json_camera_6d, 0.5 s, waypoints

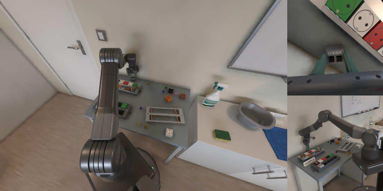R -105 -181 1061, -4 58 82, -90 33 -28, 41. Base. Head -43 50. Camera 737, 0 -64 -77
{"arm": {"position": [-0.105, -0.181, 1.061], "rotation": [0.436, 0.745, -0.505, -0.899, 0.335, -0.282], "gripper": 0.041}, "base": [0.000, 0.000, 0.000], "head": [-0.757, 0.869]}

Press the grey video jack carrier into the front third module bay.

{"arm": {"position": [-0.109, -0.197, 1.028], "rotation": [0.408, 0.754, -0.515, -0.912, 0.313, -0.265], "gripper": 0.030}, "base": [0.000, 0.000, 0.000], "head": [-0.756, 0.869]}
